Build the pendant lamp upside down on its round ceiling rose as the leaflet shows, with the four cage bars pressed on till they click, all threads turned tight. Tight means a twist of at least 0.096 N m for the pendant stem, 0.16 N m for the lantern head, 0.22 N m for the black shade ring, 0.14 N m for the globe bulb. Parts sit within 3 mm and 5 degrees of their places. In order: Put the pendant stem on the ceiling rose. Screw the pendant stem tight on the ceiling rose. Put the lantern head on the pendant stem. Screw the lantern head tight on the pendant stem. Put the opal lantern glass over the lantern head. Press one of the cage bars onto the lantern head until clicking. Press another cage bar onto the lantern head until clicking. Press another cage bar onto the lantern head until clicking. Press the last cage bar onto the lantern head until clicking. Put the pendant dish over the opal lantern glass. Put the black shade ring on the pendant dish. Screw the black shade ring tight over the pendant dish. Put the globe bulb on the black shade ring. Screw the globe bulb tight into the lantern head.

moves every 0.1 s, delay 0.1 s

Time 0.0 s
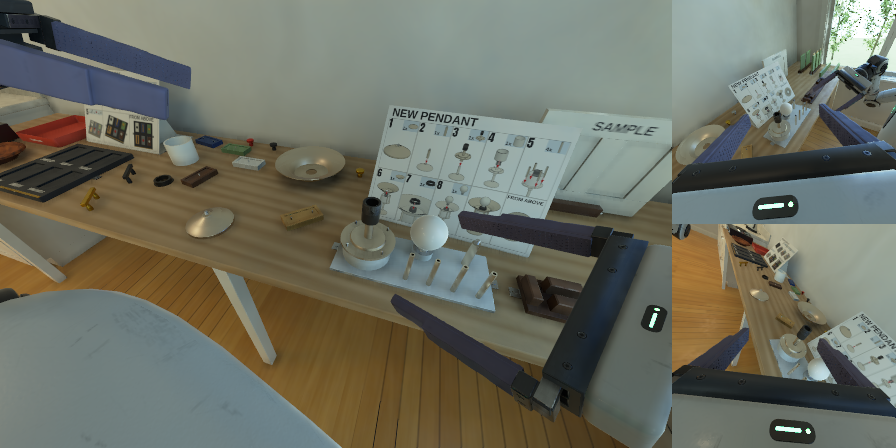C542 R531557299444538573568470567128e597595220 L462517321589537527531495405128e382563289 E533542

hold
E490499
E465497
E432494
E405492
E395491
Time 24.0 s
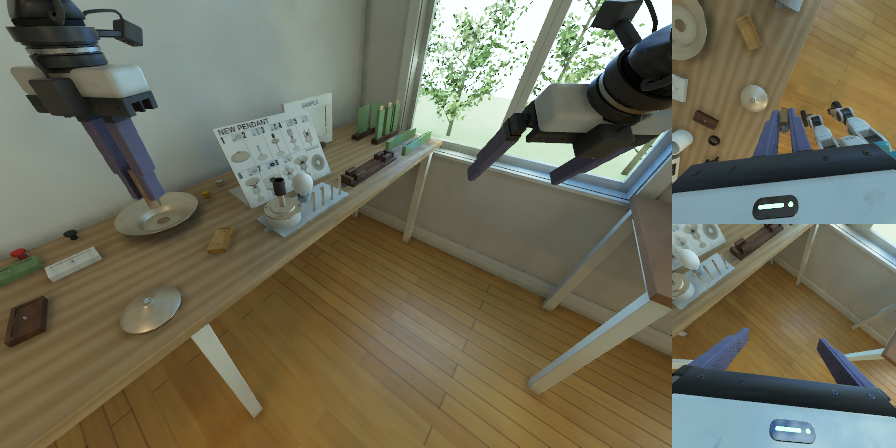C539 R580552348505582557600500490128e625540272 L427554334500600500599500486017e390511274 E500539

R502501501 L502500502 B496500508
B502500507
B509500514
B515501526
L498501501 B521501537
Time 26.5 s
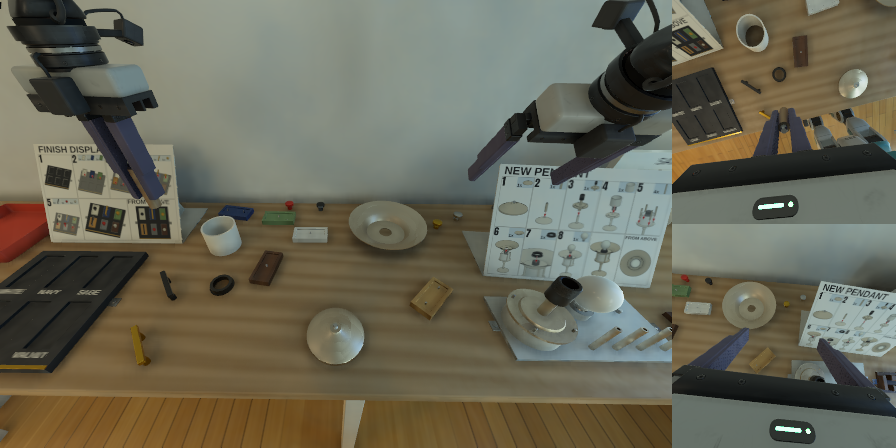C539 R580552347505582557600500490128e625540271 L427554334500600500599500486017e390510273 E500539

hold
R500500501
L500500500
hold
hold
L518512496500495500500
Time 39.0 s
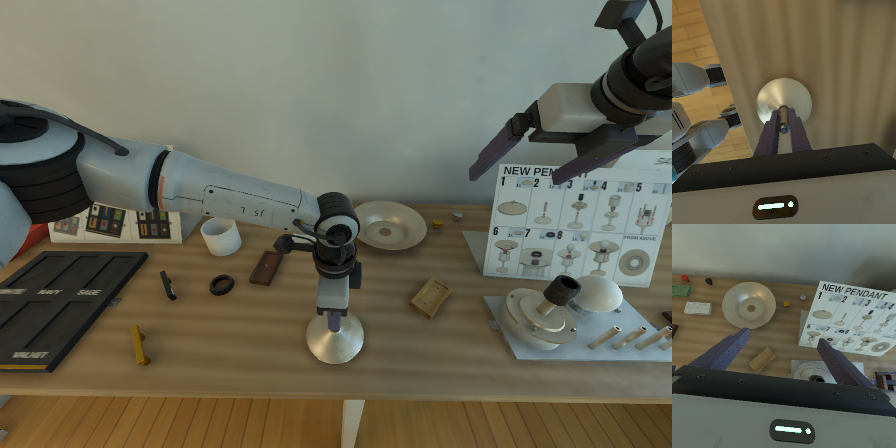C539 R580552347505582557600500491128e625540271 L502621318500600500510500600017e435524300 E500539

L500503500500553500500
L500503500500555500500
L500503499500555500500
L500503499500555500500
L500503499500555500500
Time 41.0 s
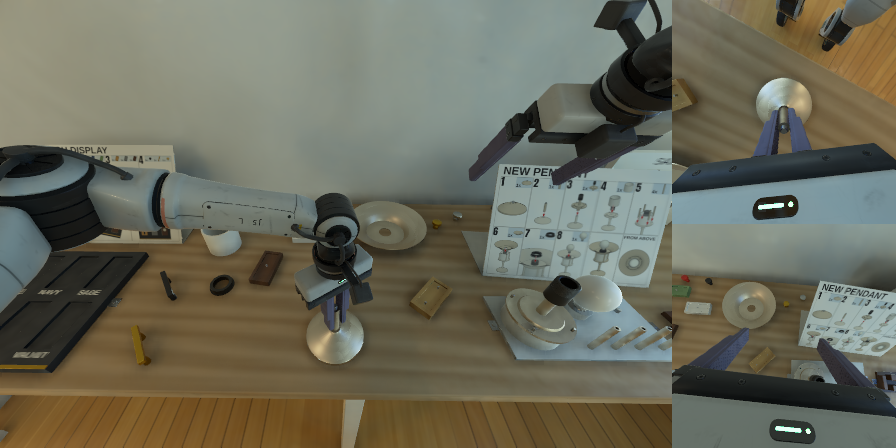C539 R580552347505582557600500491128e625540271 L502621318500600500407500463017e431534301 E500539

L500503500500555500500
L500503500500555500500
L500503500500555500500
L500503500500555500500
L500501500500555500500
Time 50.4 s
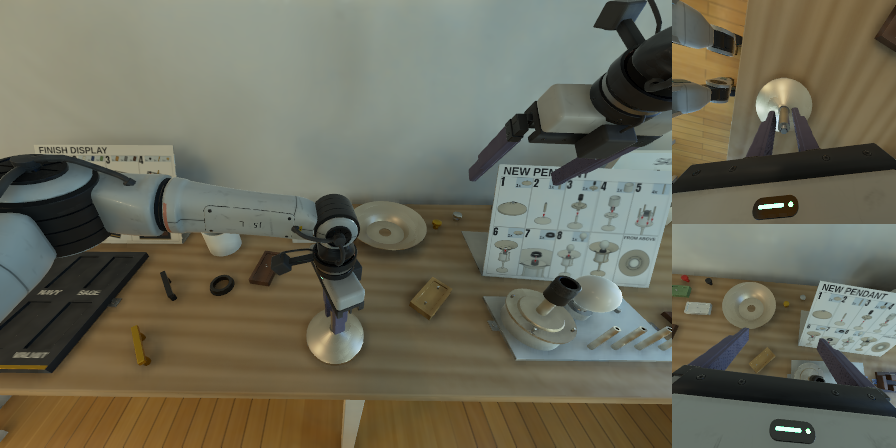C539 R580552347505582557600500491128e625540271 L502621318500600500459500591030e431536301 E500539

L500500500500456500500
L500500500500447500500
L500500500500446500500
L500500500500445500500e502496500
L500500500500445500500
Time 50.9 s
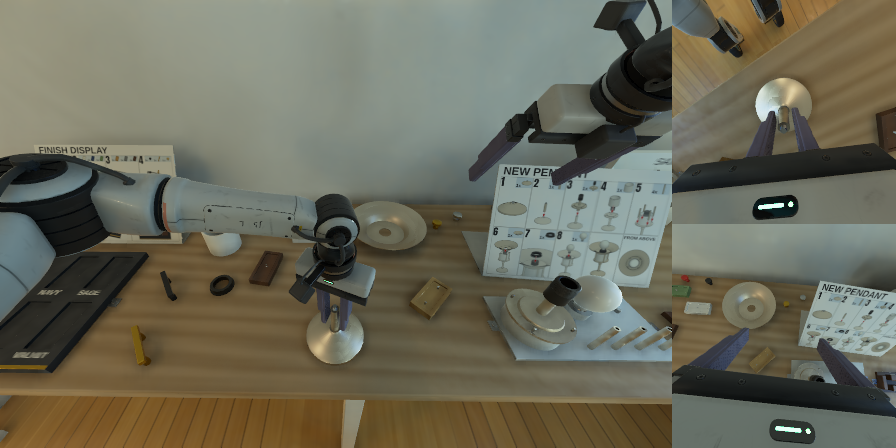C539 R580552347505582557600500491128e625540271 L502621318500600500404500529030e431536301 E500539

L500500500500445500500
L500500500500445500500
L500500500501445500500
L500500500501445500500e502495500
L500500500500445500500
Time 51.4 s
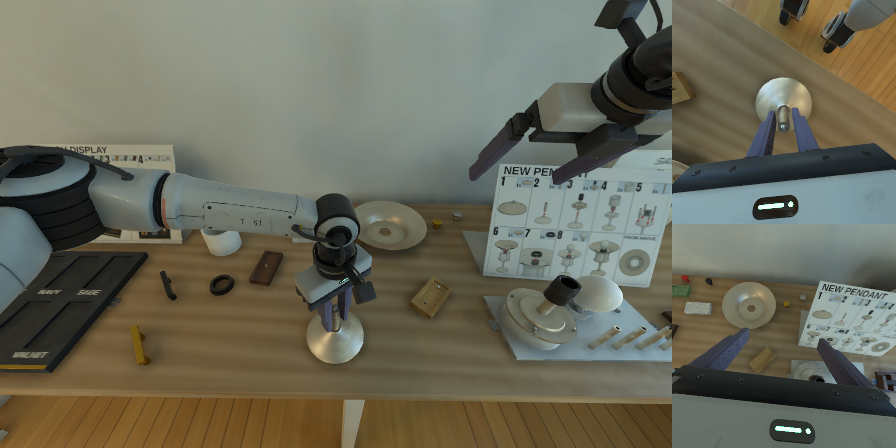C539 R580552347505582557600500491128e625540271 L502621318500600500434500425030e432533301 E500539

L500500500500445499500
L500500500500445499500
L500500500500445500500e503495500
L500500500500445500500
L500500500500445500500
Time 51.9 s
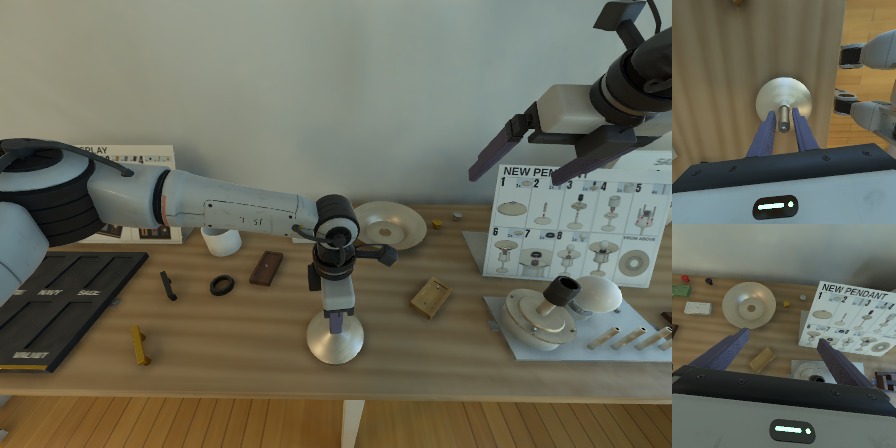C539 R580553347505582557600500491128e625541271 L502622318500600500522500402030e432532301 E500539

L500500500500445500500
L500500500500445500500e501493499
L500500500500445500500
L500500500500445500500
L500500500500445500500
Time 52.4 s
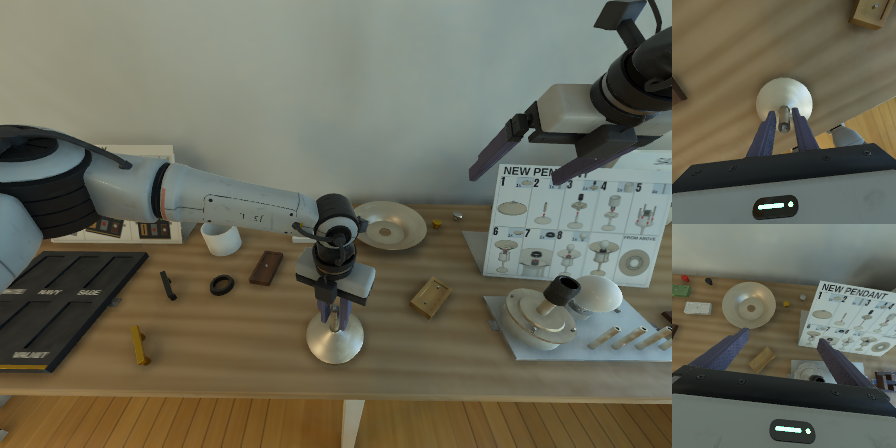C539 R580552347505582557600500491128e625540271 L502621318500600500598500480030e433529301 E500539

L500500500500445500500
L500500500500445500500
L500500500500446500500
L500500500500446500500e504492499
L500500499500445500500
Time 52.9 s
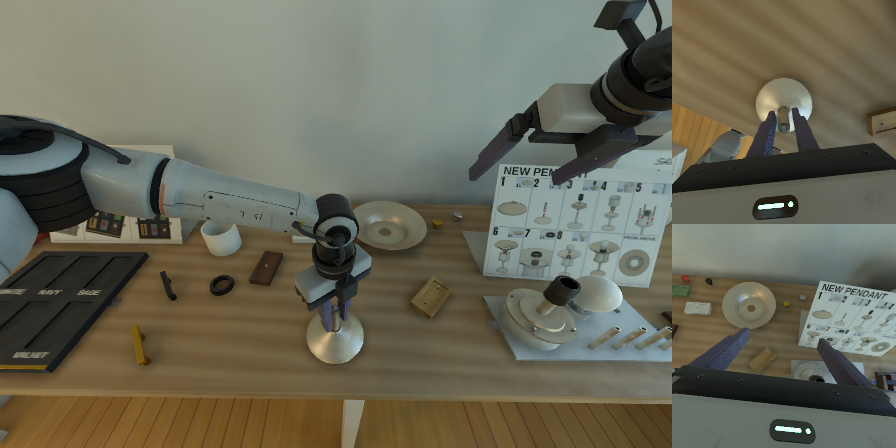C539 R580552347505582557600500491128e625540271 L502621318500600500574500567030e433527301 E500539

L500500499500445500500
L500500500500449501500
L500500500500468500500
L500499500500489500500
hold
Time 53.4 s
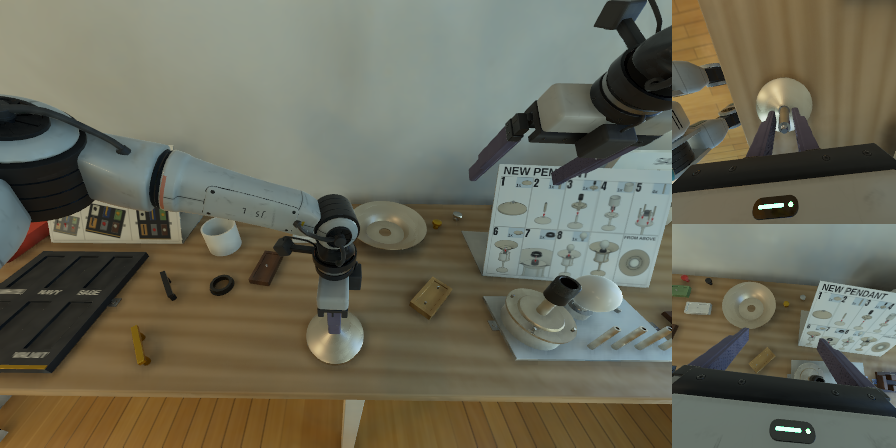C539 R580552347505582557600500491128e625540271 L502621318500600500503500600030e435523300 E500539

L500500500500500500500
hold
hold
hold
L501500501500500500470
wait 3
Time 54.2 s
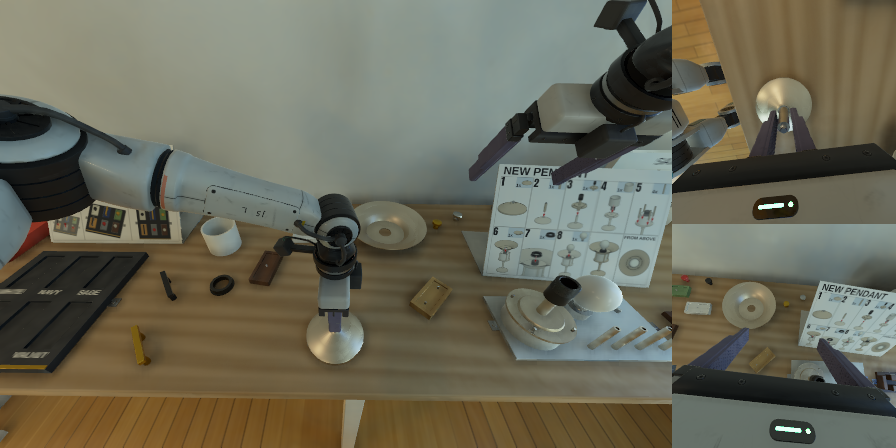C539 R580552347505582557600500491128e625540271 L502621318500600500503500600018e435523300 E500539

hold
hold
L500501500500504500500
L500502500500523500500
L500503500500544500500
L500504500500554500500
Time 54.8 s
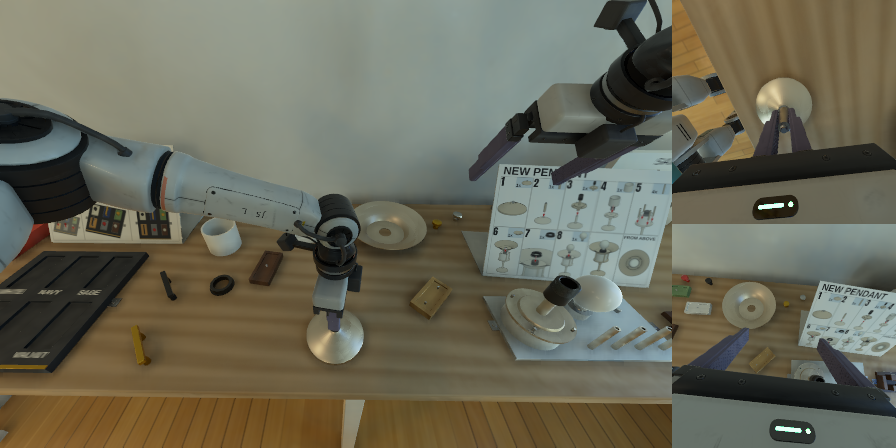C539 R580552347505582557600500491128e625540271 L502621318500600500526500596017e435524300 E500539

L500504500500555500500
L500504500500555500500
L500504500500556500500e500506501
L500504500500556500500e501505501
L500504500500556500500
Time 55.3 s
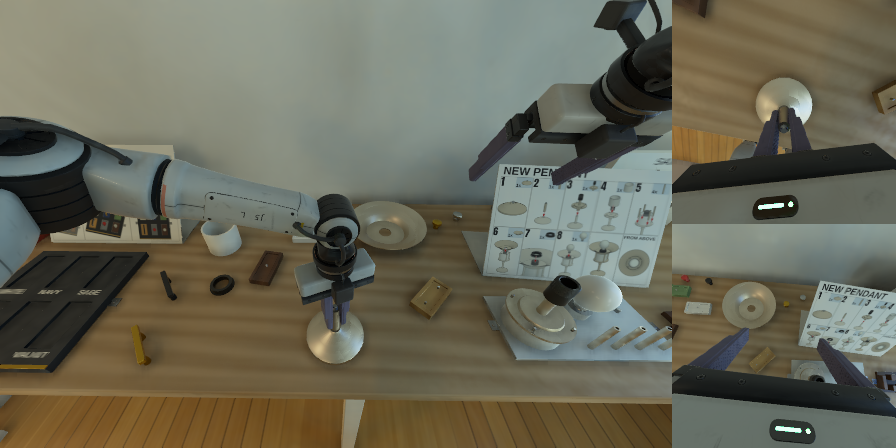C539 R580552347505582557600500491128e625540271 L502621318500600500596500526017e434527301 E500539

L500504500500556500500
L500504500500555500500
L500504500500555500500
L500504500500556500500
L500504500500556500500
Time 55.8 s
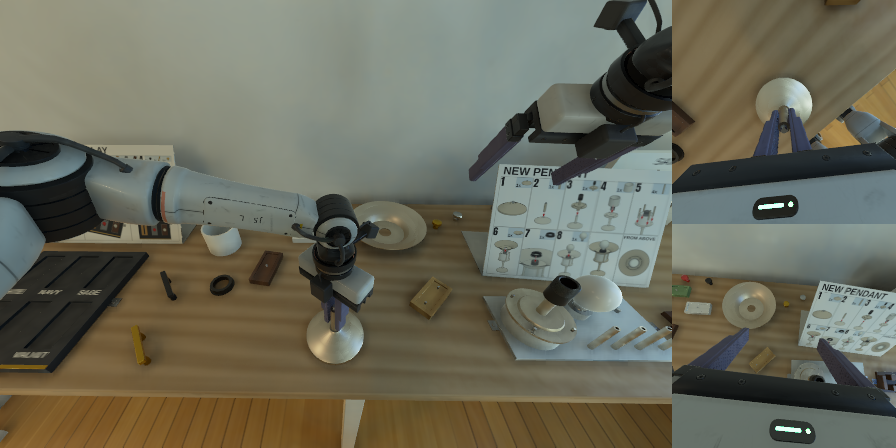C539 R580552347505582557600500491128e625540271 L502621318500600500571500430017e432530301 E500539

L501504500500556500500
L501504500500556500500e500501500
L501504500500555500500e500501500
L501504500500555500500
L501504500500556500500
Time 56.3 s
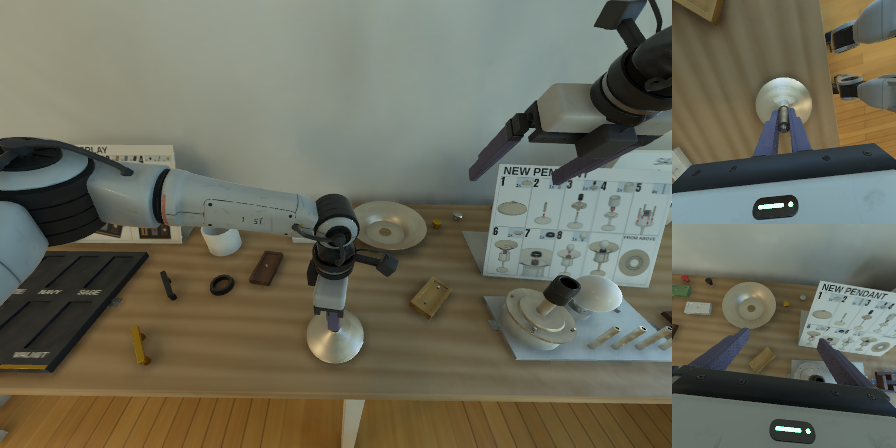C539 R580552347505582557600500491128e625540271 L502621318500600500466500406017e432532301 E500539

L501504500500556500500
L501504500500556500500
L500504500500556500500
L500504500500555500500
L500504500500555500500
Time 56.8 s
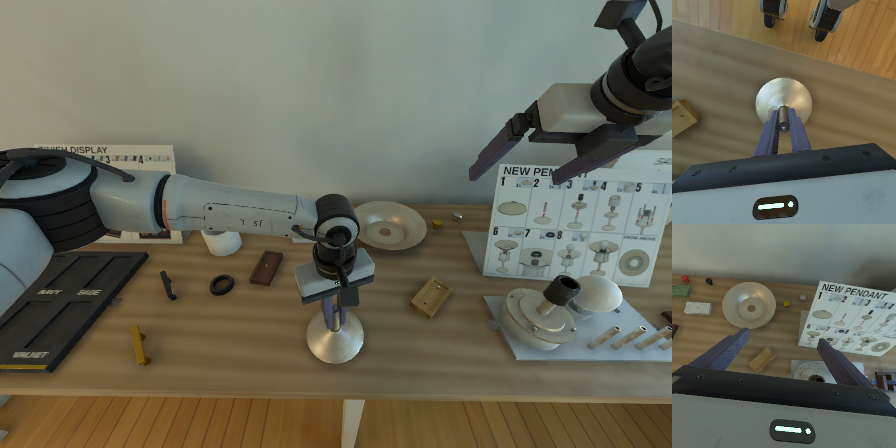C539 R580552347505582557600500491128e625540271 L502621318500600500402500482017e431535301 E500539

L500504500500556500500e500501500
L500504500500556500500
L500503500500555500500
L500502500500555500500
L500501500500552500500
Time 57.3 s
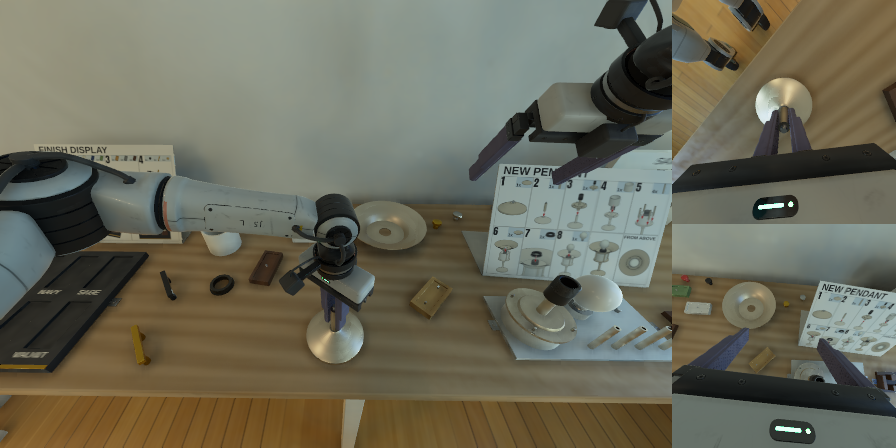C539 R580552347505582557600500491128e625540271 L502621318500600500428500569017e431535301 E500539

L500501500500533500500
hold
hold
L500500500500500500500
L500500500500500500513
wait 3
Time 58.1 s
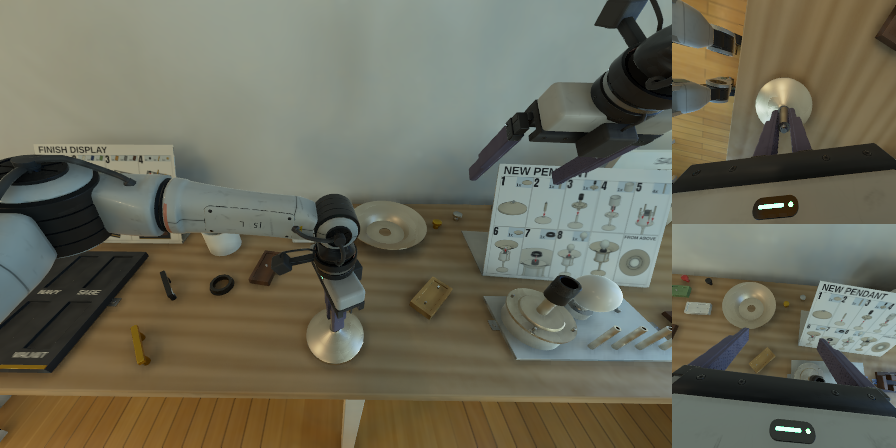C539 R580552347505582557600500491128e625540271 L502621318500600500460500592017e431536301 E500539

hold
hold
L500501500500497500500
L500501500500478500500
L500500500500458500500e501496500
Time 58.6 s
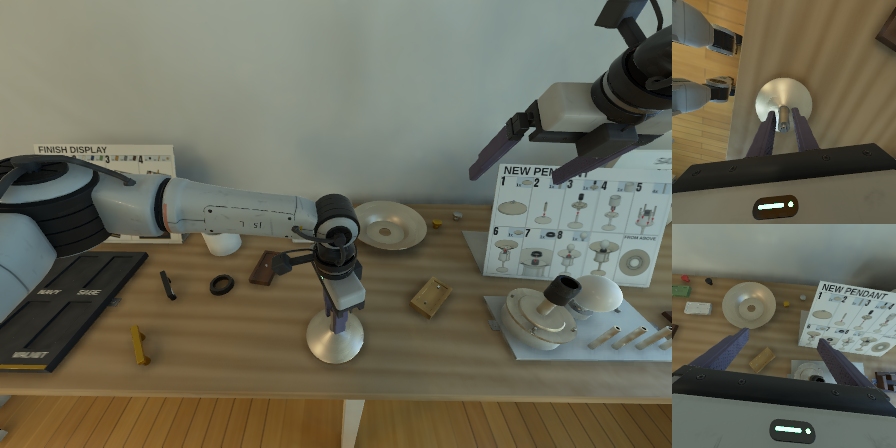C539 R580552347505582557600500491128e625540271 L502621318500600500458500591030e431536301 E500539

L500500500500449500500
L500500500500447500500
L500500499500447500500
L500500500500447500500
L500500500500448500500e502496500
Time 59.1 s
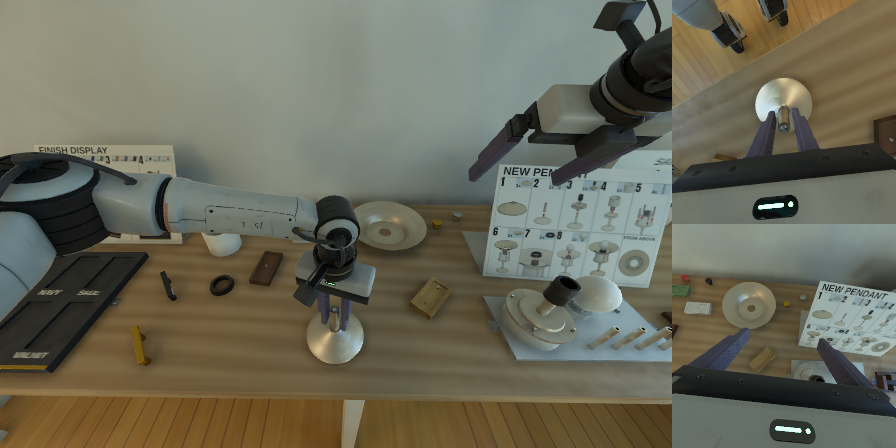C539 R580552347505582557600500491128e625540271 L502622318500600500403500523030e431535301 E500539

L500500500500448500500
L500499500500447500500
L500500500500447500500
L500500500500447500500
L500500500500451500500e502496500
